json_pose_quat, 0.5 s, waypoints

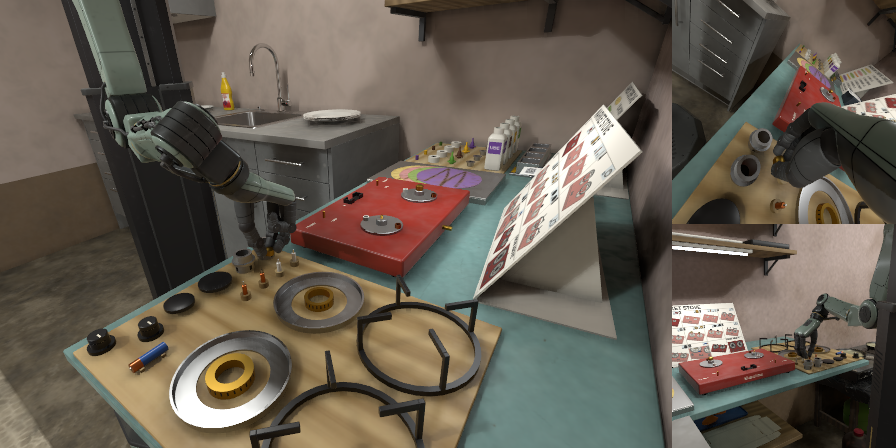R 406 270 60, 0 0 -100, -59 81 0, 10, tips 20 39 149, 30 68 150, 8 68 150, -13 49 72. Base. Camera 1005 258 373, -88 21 -43, 26 97 -4
{"arm": {"position": [0.406, 0.270, 0.060], "rotation": [0.001, -0.311, 0.950, -0.001], "gripper": 0.010, "thumb": [0.020, 0.039, 0.149], "index": [0.030, 0.068, 0.150], "middle": [0.008, 0.068, 0.150], "ring": [-0.013, 0.049, 0.072]}, "base": [0.000, 0.000, 0.000]}

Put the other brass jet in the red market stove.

{"arm": {"position": [0.406, 0.269, 0.071], "gripper": 0.000, "thumb": [0.020, 0.048, 0.147], "index": [0.030, 0.064, 0.149], "middle": [0.008, 0.064, 0.149], "ring": [-0.014, 0.051, 0.068]}, "base": [0.000, 0.000, -0.001]}
